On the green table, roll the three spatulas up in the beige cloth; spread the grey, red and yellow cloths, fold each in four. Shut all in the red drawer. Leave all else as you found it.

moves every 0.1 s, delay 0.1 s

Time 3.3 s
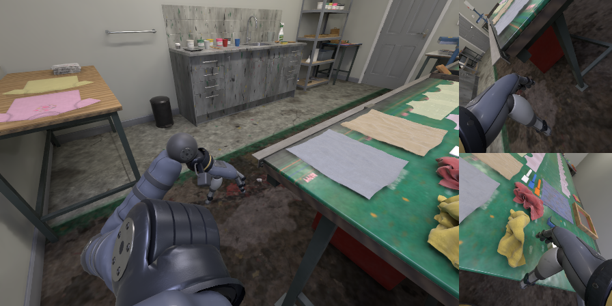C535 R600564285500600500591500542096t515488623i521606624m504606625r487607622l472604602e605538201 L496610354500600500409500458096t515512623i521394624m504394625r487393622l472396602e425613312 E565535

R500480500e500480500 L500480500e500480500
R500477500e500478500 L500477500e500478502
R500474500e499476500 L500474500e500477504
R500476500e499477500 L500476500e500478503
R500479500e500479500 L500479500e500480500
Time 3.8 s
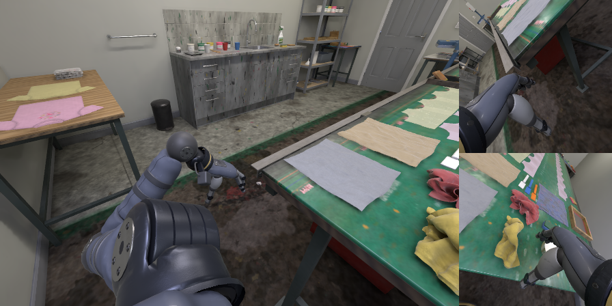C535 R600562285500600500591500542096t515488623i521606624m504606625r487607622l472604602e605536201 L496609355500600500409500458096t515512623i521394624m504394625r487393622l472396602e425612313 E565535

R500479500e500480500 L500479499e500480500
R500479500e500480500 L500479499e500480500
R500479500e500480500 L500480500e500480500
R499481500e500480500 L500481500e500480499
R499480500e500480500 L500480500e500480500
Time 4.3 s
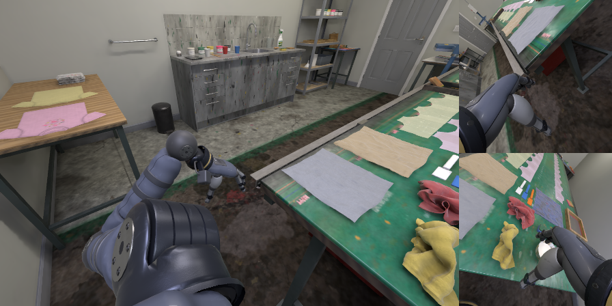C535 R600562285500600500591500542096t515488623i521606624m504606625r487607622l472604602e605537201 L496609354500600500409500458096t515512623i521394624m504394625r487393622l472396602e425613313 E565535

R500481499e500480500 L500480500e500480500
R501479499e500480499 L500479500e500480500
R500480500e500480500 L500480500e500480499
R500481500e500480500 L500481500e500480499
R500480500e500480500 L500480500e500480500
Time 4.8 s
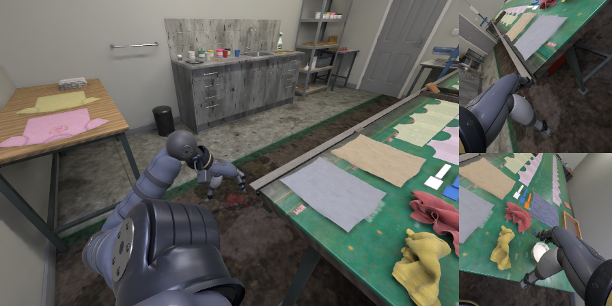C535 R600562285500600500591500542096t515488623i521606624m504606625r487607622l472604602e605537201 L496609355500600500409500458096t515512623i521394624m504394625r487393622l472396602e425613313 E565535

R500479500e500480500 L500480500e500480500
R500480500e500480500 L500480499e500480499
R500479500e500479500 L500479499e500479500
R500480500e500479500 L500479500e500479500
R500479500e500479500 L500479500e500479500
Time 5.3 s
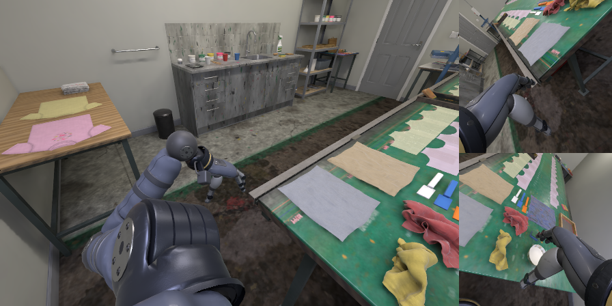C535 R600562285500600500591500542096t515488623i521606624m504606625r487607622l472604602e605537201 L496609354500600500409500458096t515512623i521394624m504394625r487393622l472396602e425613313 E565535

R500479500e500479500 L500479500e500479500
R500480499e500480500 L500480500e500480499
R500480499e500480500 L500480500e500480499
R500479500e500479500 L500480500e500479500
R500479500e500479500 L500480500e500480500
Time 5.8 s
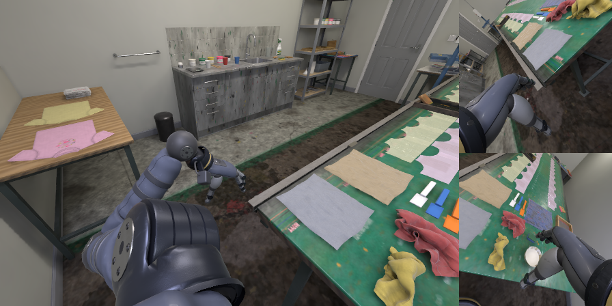C535 R600562285500600500591500542096t515488623i521606624m504606625r487607622l472604602e605537201 L496609354500600500409500458096t515512623i521394624m504394625r487393622l472396602e425613313 E565535

R500481500e500480500 L500480500e500480500
R500480500e500480500 L500479500e500480500
R500479500e500480500 L500479499e500479500
R500480500e500480500 L500480499e500480499
R500479499e500479500 L500479500e500479500
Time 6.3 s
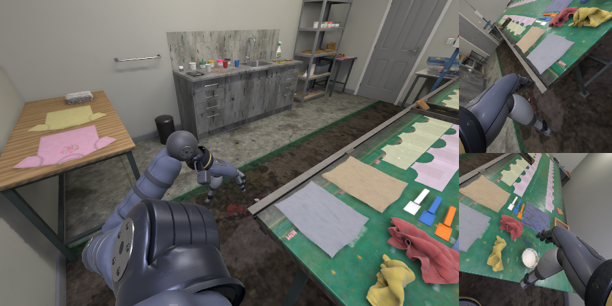C535 R600562285500600500591500542096t515488623i521606624m504606625r487607622l472604602e605537201 L496609354500600500409500458096t515512623i521394624m504394625r487393622l472396602e425613313 E565535

R500479499e500479500 L500479500e500479500
R500479500e500480500 L500479500e500479500
R500482500e500481500 L500482500e500480498
R500485500e501482500 L500485500e500482496
R500488500e501486499 L500488500e500486496
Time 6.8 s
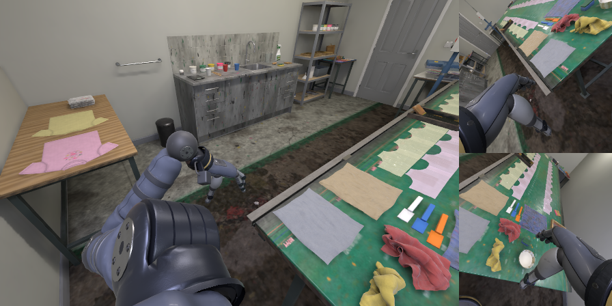C535 R600563285500600500591500542096t515488623i521606624m504606625r487607622l472604602e605537201 L497610354500600500409500458096t515512623i521394624m504394625r487393622l472396602e425613312 E565535

R500492500e500491500 L500491500e500490498
R500496500 L500495500
R500498500
hold
hold
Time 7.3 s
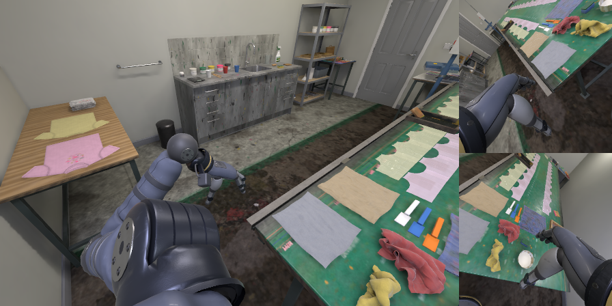C535 R600564285500600500591500542096t515488623i521606624m504606625r487607622l472604602e605538201 L496611355500600500409500458096t515512623i521394624m504394625r487393622l472396602e425613311 E565535

L500499499
hold
hold
L502501500
L505504500499499500500
L509507499497499499500e507506502
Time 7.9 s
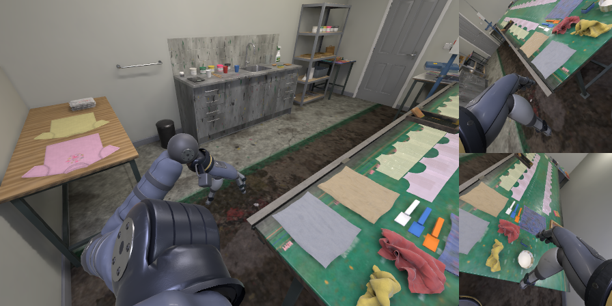C535 R600564285500600500591500542096t515488623i521606624m504606625r487607622l472604602e605538201 L497611354500600500409500458096t515512623i521394624m504394625r487393622l472396602e425613311 E565535

L512509499496499499500e512509503
L517511499496498499500e514510504
L521514498495498499500e515511504
L525515496495498499500e518512505
L529516494494498499500e521513506
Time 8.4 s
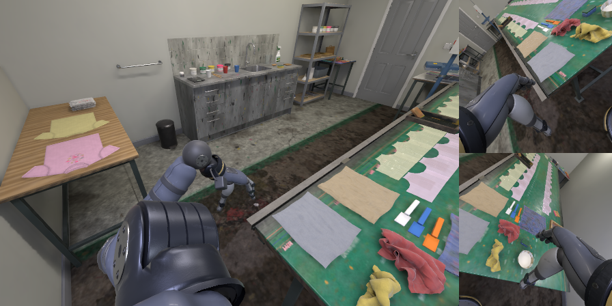C535 R600564285500600500591500542096t515488623i521606624m504606625r487607622l472604602e605538201 L508619353502600490411497455096t515512623i521394624m504394625r487393622l472396602e433619314 E565535

L532517492494499500500e524514507
L536516490495499500500e527514507
L540515488496499500500e529513507
L542514485496500500500e530511508
L543512483497500500500e532510508
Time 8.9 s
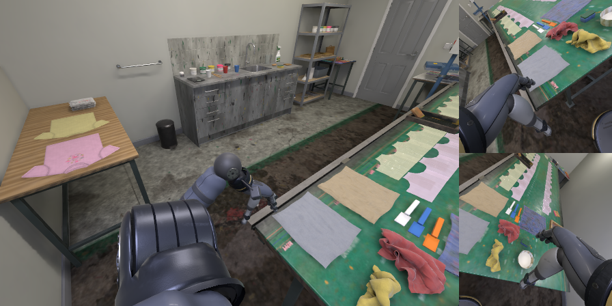C535 R600564285500600500591500542096t515488623i521606624m504606625r487607622l472604602e605538201 L526627347502598481412493454096t515512623i521394624m504394625r487393622l472396602e445625317 E565535

L543510481499500501500e533509508
L543508480500501501500e534507508
L543506478501501501500e534505508
L541504477502501501500e533503507
L538502477503502500500e532501507
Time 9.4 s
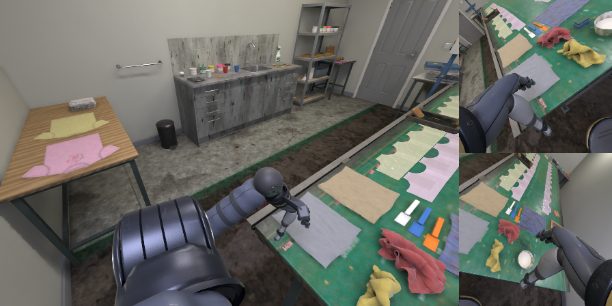C535 R600564285500600500591500542096t515488623i521606624m504606625r487607622l472604602e605538201 L550632336499598480411490455096t515512623i521394624m504394625r487393622l472396602e464629322 E565535

L535500477504502500500e530500507
L532499478505501500500e528498507
L529498480506501499500e526497506
L525497481506501499500e523496505
L521497483506501499500e521496505
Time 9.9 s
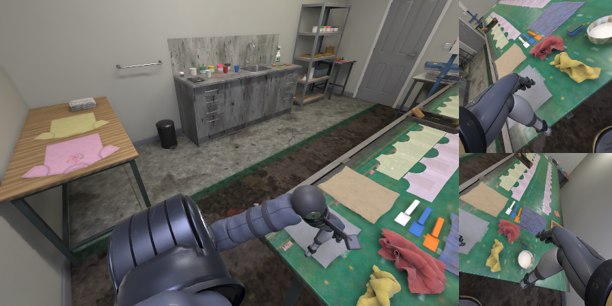C535 R600564285500600500591500542096t515488623i521606624m504606625r487607622l472604602e605538201 L568632325498599490410494457096t515512623i521394624m504394625r487393622l472396602e481629326 E565535

L518497486505501499500e518496504
L515497488504501498500e514496504
L511497491504501498500e511497503
L507498494503501499500e508498502
L504499496e505498501
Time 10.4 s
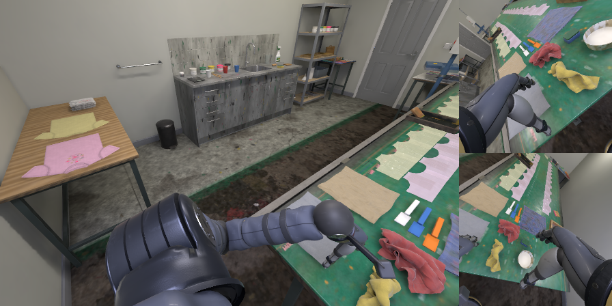C535 R600564285500600500591500542096t515488623i521606624m504606625r487607622l472604602e605538201 L577630318500600499409499458096t515512623i521394624m504394625r487393622l472396602e490627329 E565535

L502500498501500500500
hold
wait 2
R499500500
R497502502501499502500
R494504505502498505500
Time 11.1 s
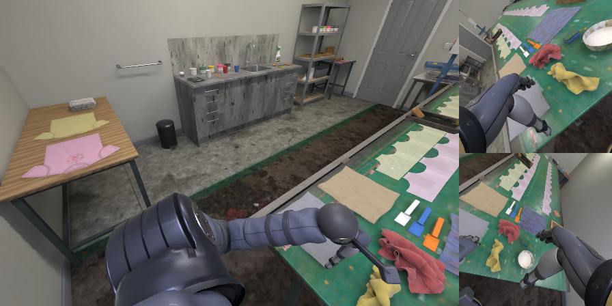C535 R600564285500600500591500542096t515488623i521606624m504606625r487607622l472604602e605538201 L578630318500600500409500458096t515512623i521394624m504394625r487393622l472396602e492626329 E565535

R491507509504498508500
R487509512506497511500e502510501
R482510515507496514500e502511501
R478509518509495518500e502516503
R474508520510495521500e502520504
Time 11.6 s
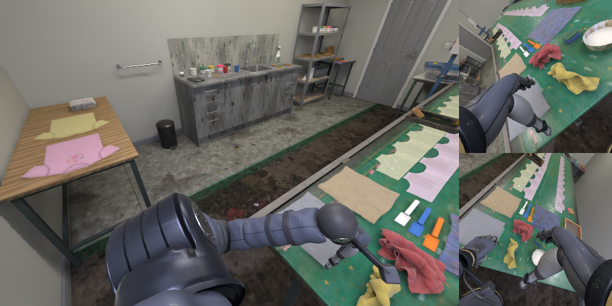C535 R592569292479597510586514549096t515488623i521606624m504606625r487607622l472604602e606545202 L577630318500600500409500458096t515512623i521394624m504394625r487393622l472396602e492626329 E565535

R471506521512496524500e502523503
R469502522513496528500e502528502
R468495523515497531500e502531502
R469488523516499534500e500530501
R473481522517501538500e498535502
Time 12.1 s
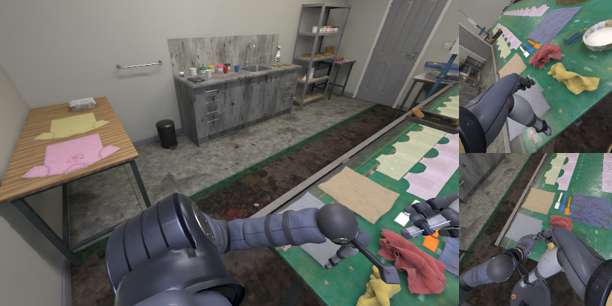C535 R575569304437574526570538560096t515488623i521606624m504606625r487607622l472604602e607557204 L578630318500600500409500458096t515512623i521394624m504394625r487393622l472396602e492626329 E565535

R480473521517503542500e497536500
R490467518517504545500e495538499
R500465513517506547500e492543498
R502472505515505548500e489548495
R500484496512503547500e485551491
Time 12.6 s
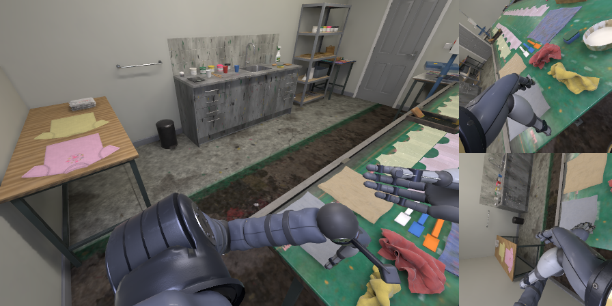C535 R565550315410496543533559574096t515488623i521606624m504606625r487607622l472604602e604577204 L577630318500600500409500458096t515512623i521394624m504394625r487393622l472396602e492626329 E565535

R501492489509502546500e482552488
R507497486507502546500e478551485
R515503485505503548500e474549484
R527508483503505551500e470547481
R543513482500507556500e469543480
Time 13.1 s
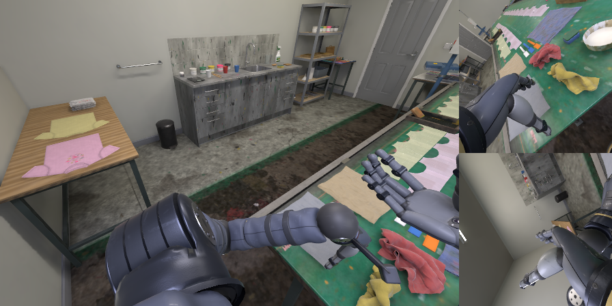C535 R571543310453422541484553583096t515488623i521606624m504606625r487607622l472604602e594604197 L578630318500600500409500458096t515512623i521394624m504394625r487393622l472396602e492626329 E565535

R556519481498508559500e472535480
R560529479498508560500
R557543477498507560500
R550557475497507559500e472523479
R539567472497508559500e470521480
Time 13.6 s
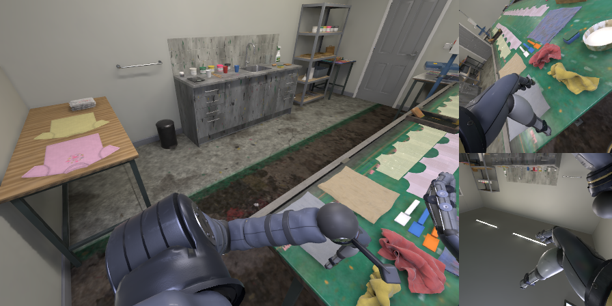C535 R604557299554428543454517587096t515488623i521606624m504606625r487607622l472604602e579621186 L577630318500600500409500458096t515512623i521394624m504394625r487393622l472396602e492626329 E565535

R527574470497508557500e471518480
R518572468499509555500e476514481
R515563466501512552500e485508484
R516549465503515548500e494502488
R516538464506517544500e500498490
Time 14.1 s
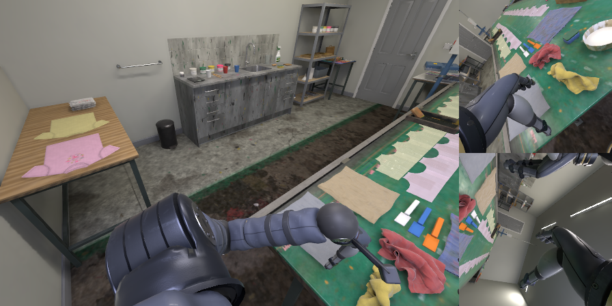C535 R621599281594517530474475593096t515488623i521606624m504606625r487607622l472604602e566630175 L578630318500600500409500458096t515512623i521394624m504394625r487393622l472396602e492626329 E565535

R512531464507519540500e502497491
R507527465507520537500e503498493
R502524467507521534500e503498493
R498520469506521531500e503497493
R496517470505520528500e502497494
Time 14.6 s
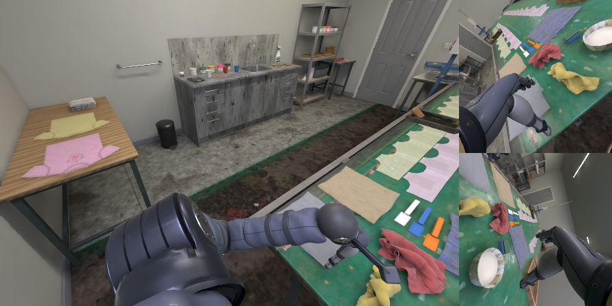C535 R625619261563577508533464587096t515488623i521606624m504606625r487607622l472604602e567629169 L577630318500600500409500458096t515512623i521394624m504394625r487393622l472396602e492626329 E565535

R495514472505520525500e502497494
R493512474504519522500e503498494
R493509477503518519500e503498495
R493507479502516516500e502498496
R493505482501514513500e502498496 L500499500
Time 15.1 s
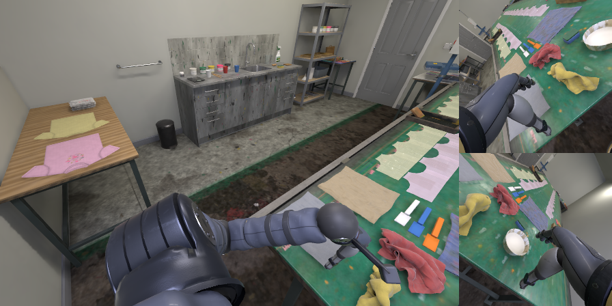C535 R620627245523597500575482564096t515488623i521606624m504606625r487607622l472604602e567627165 L577630318500600500409500458096t515512623i521394624m504394625r487393622l472396602e492626329 E565535

R494504485501513511500e502498497
R495503487501511509500e502498498
R496502490500508507500e501499498
R497501493500506505500e501499499
R498500496500504503500e501499499
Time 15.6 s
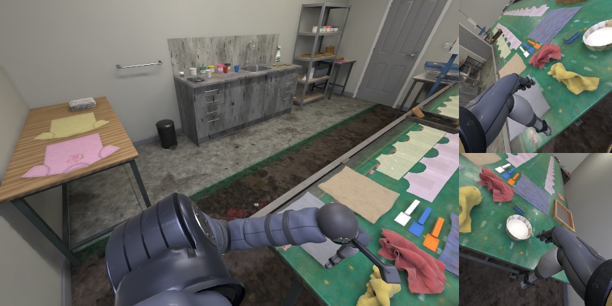C535 R616630237503600500589497545096t515488623i521606624m504606625r487607622l472604602e568626163 L577630318500600500409500458096t515512623i521394624m504394625r487393622l472396602e492626329 E565535

R499501498
R500500499
hold
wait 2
B500500502
B501500506
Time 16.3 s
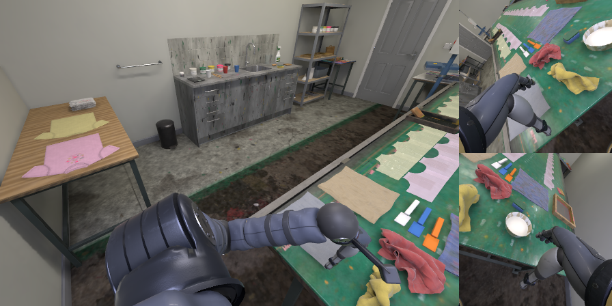C535 R615630236500600500591500542096t515488623i521606624m504606625r487607622l472604602e568626163 L577630318500600500409500458096t515512623i521394624m504394625r487393622l472396602e492626329 E565535

B502500512
B503500519
B503500525
R500500501 B504500530
R499500501 L499500501 B505500536
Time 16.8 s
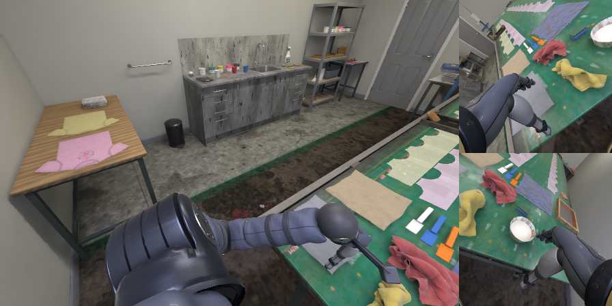C535 R615630236500600500591500542096t515488623i521606624m504606625r487607622l472604602e568626163 L577630318500600500409500458096t515512623i521394624m504394625r487393622l472396602e492626329 E565535

B506500541
R500500501 B507500546
B508500551
B508500556
L499500500 B508501561
